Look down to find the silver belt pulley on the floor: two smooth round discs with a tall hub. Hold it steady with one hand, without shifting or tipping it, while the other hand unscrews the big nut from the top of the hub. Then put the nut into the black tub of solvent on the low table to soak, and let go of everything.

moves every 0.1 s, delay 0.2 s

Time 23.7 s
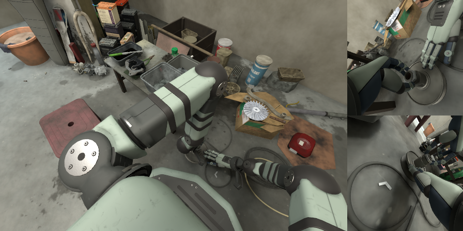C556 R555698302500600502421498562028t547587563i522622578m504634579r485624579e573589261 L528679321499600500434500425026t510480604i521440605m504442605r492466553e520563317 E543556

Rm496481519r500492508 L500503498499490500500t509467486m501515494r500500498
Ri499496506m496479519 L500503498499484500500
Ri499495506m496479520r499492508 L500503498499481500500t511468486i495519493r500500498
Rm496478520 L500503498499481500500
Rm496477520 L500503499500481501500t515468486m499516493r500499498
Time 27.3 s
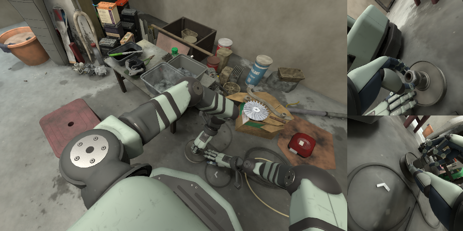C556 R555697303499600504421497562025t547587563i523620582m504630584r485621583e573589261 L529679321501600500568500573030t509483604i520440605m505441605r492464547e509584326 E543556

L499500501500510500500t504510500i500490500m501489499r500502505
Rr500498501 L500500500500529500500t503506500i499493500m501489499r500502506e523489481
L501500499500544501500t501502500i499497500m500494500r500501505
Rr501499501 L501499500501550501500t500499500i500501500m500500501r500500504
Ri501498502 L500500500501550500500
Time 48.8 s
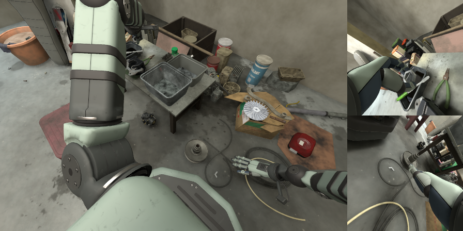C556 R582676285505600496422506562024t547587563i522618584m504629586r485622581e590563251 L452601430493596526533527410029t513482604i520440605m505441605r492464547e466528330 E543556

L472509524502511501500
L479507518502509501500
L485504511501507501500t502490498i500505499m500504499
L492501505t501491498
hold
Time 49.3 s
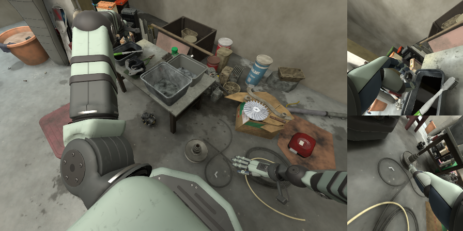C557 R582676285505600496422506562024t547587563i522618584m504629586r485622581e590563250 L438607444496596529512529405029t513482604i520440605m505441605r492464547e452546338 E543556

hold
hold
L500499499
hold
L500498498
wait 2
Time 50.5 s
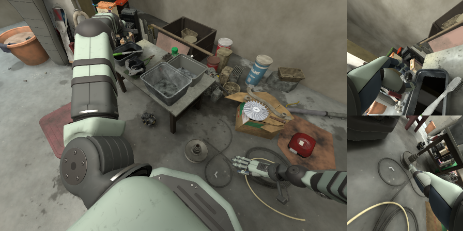C556 R582676285505600496422506562024t547587563i522618584m504629586r485622581e590564251 L437609446497595530513530406030t513482604i520440605m505440605r492464547e450551340 E543556

L499531506502494497500
L499523502501498498500
L501516500
L501513499
L500508499
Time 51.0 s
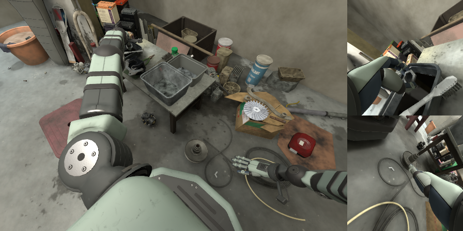C556 R582676285505600496422506562024t547587563i522618584m504629586r485622581e590563250 L436624450500595532525531408030t513482604i520440605m505440605r492464547e452568342 E543556

L500505498
L500503498
L501501499t501493499i499504499m500503499
L500500499t500498500i500501500m500501500
Lt500501500i500499500m500499500
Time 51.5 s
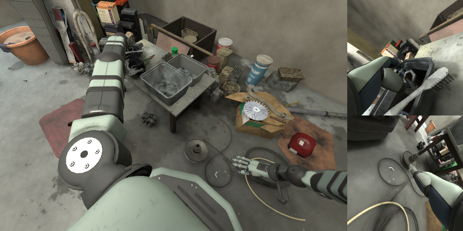C556 R582676285505600496422506562024t547587563i522618584m504629586r485622581e590563250 L436628450500595532525531408030t513482604i520440605m505440605r492464547e451574342 E543556

hold
Lt500501500i500499500m500499500
Li500499500m500498500
Lt500503500i500497500m500496500
Lt500505500i500495500m500492500r500501502
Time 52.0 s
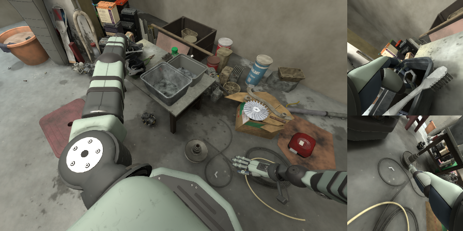C556 R582676285505600496422506562024t547587563i522618584m504629586r485622581e590563250 L436629450500595532525531408033t513485604i520438606m505440605r492464547e451574342 E543556

Lt500503500m500492500r500501504
Lr500500505
Lr500501505
Lr500501504
Lr500501504
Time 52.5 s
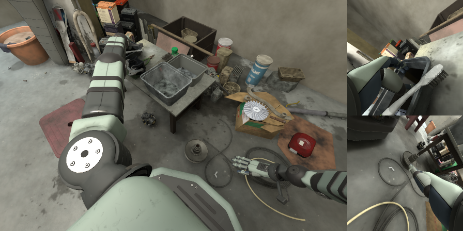C556 R582676285505600496422506562024t547587563i522618584m504629586r485622581e590563250 L436628450500595532525531408043t513488604i520433606m505432605r492465551e451574342 E543556

hold
Lm500500499
L500497499
L500494499m500501500
L500490498
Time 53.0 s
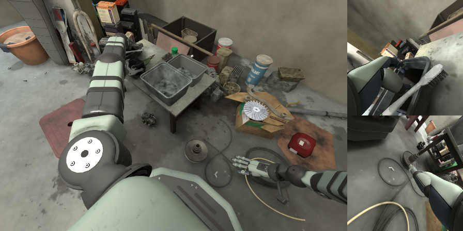C556 R582676285505600496422506562024t547587563i522618584m504629586r485622581e590563250 L436628450500595532525531408043t513488604i520433606m505431605r492466555e451574342 E543556

L500484498m500501501
L501479497m500501500
L501475497m500501500
L503472496500500501500
L512470494499497502500
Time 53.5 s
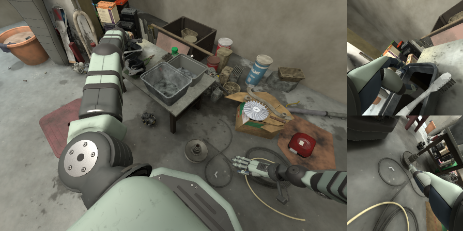C557 R582676285505600496422506562024t547587563i522618584m504629586r485622581e590564250 L436623450500595532525531408042t513488604i520433606m505432605r492466555e452567342 E543556

L522467491499495503500
L531467485499495504500
L536469478499494504500t500502500i500498500m500498500
L538473472499495503500t500505500i500495500m500495500
L538478468499495503500t500506500i500495500m500495500
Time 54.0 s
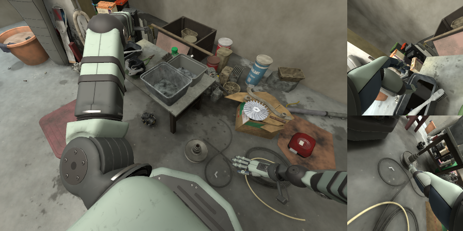C557 R582676285505600496422506562024t547587563i522618584m504629586r485622581e590564250 L447605444493595531529531410042t513488604i520433606m505433605r492466555e459548340 E543556

L538482466499496503500m500496500
L539484466499497502500
L538488465499497501500e530478478
L539490463498497501500e530481477
L538492462498497501500
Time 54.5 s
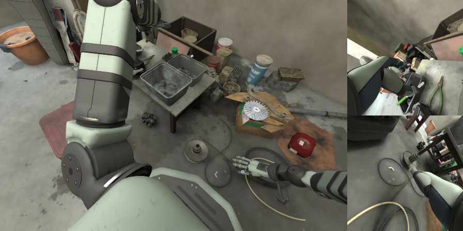C556 R582676285505600496422506562024t547587563i522618584m504629586r485622581e590563251 L467595427487595529534532412053t513494604i520428606m505428605r492466555e473528329 E543556

L537493462498498501500
L536495462498498501500
L537497461498498501500
L536499460498499500500
L536501459498499500500
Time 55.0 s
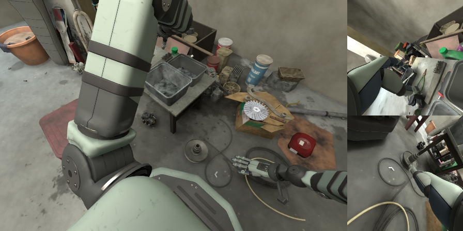C556 R582676285505600496422506562024t547587563i522618584m504629586r485622581e590563251 L487591406483595526538531412053t513494604i520428606m505428605r492466555e487518315 E543556

L534503460498499500500
L533505460497499500500
L533507459497499499500
L533509459497500499500
L531512459497500499500
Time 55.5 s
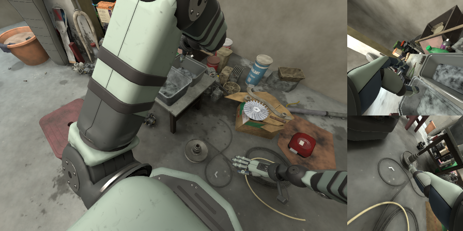C556 R582676286505600496422506562024t547587563i522618584m504629586r485622581e589563251 L505593384483596522539527412053t513494604i520428606m505428605r492466555e497514302 E543556

L530514459497500499500
L529517459497501498500e512504489
L527519459497501498500e509505495
L525523459497501498500e508507501
L523526460496501498500e510510504
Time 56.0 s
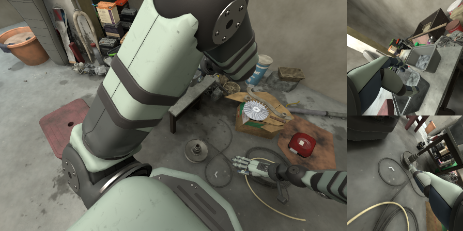C556 R582676286505600496422506562024t547587563i522618584m504629586r485622581e589563251 L522601362485597518539522411053t513494604i520428606m505428605r492466555e505514292 E543556

L520530463496502498500e513512504
L517533464496502498500e514516509
L514536465496502497500e515519510
L511539468496502497500e516523512
L507542471497503497500e516527515
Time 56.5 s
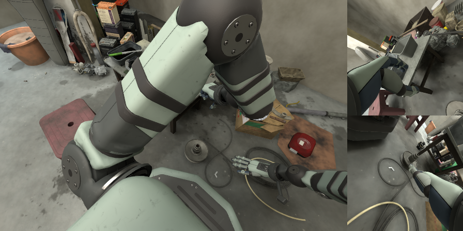C556 R582676286505600496422506562024t547587563i522618584m504629586r485622581e589563251 L533617341489599512537515408053t513494604i520428606m505428605r492466555e510520293 E543556

L504545474496503497500
L500547477496502497500e516533514
L496548480496503497500e514538517
L492549485497503497500e513539515
L490549487497503497500e511542515
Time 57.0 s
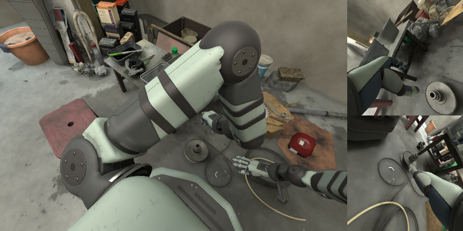C556 R582675286505600496422506562024t547587563i522618584m504629586r485622581e589563251 L535641327495600505533507406053t513494604i520428606m505428605r492466555e519534300 E543556

L489544491497502497500e506541516
L488539494497502498500e502536515
L490529496
L492521498499501499500
L496511499
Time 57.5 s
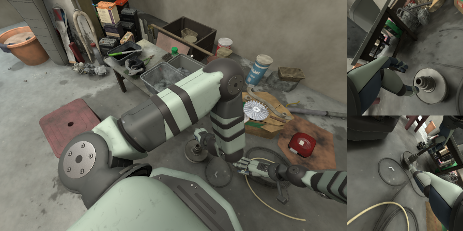C556 R582675286505600496422506562024t547587563i522618584m504629586r485622581e589563251 L530665321499600500529500404053t513494604i520428606m505428605r492466555e524555308 E543556

L498503500
hold
hold
hold
hold
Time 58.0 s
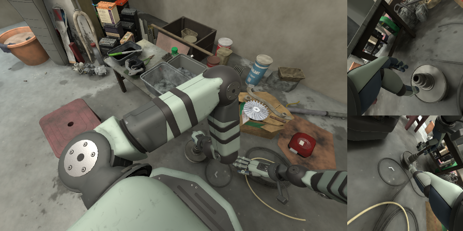C556 R582675286505600496422506562024t547587563i522618584m504629586r485622581e589563251 L528669321500600499528499404053t513494604i520428606m505428605r492466555e524560309 E543556

hold
L500500501
hold
hold
hold
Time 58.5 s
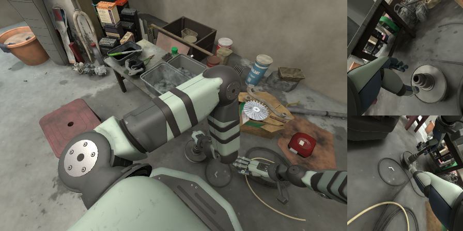C556 R582675286505600496422506562024t547587563i522618584m504629586r485622581e589563251 L528669321500600499528499404053t513494604i520428606m505428605r492466555e524560309 E543556

L499508501t500499500m500501500
L499517501t500497500i500501500m500502500
L499522501t500496500
L499523501t500489500i499505500m500504500r500500498
L500520500t500499500i500502500m500502500r500501500
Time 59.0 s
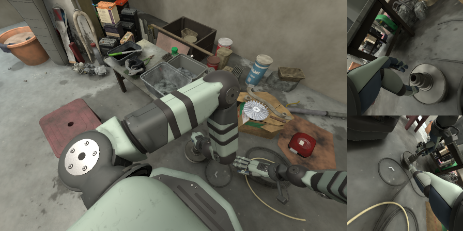C556 R582675286505600496422506562024t547587563i522618584m504629586r485622581e589563251 L528674321500600499528499404051t513492604i520428606m505429605r492466555e525564309 E543556

L500513500t500494500i500503500m500503500e498516503
L500506499t500504500i500499500m500500501
Lm500499500
Li500499500m500499500
Lt500498500i500502500m500502500
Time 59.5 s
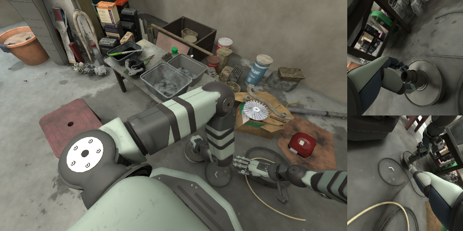C556 R582675286505600496422506562024t547587563i522618584m504629586r485622581e589563251 L528682321500600499528499404043t513487605i520431606m505431606r492467555e525573309 E543556

Lt500495500i500505500m500505500
Lm500505500
Lt500495500i500505500m500505500
Lt500496500i500506500m500505500
Lt500496500i500506500m500505500
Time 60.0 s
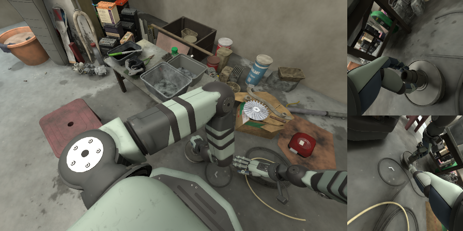C556 R582675286505600496422506562024t547587563i522618584m504629586r485622581e589563251 L528682321500600499528499404038t513486605i520435606m505435605r492467555e525573309 E543556

Lt500496500i500506500m500506500
Lt500501500i500506500m500506500
L500500500t500501500i500504500m500501500
Lt501485497i499507498m500507497r500499499
Lt503470490i498513495m500513494r500500498
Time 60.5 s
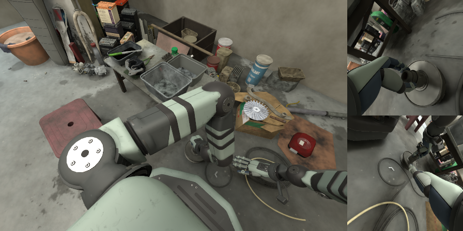C556 R582675286505600496422506562024t547587563i522618584m504629586r485622581e589563251 L528682322500600500528500404031t513484605i520442606m505440606r492467555e525573309 E543556

Lt504461483i498518493m499518491r500500497
Lt504463484m499519492
L500498500i498519493m499521491r500500498
L500495500r500500498
L500490500r500500498
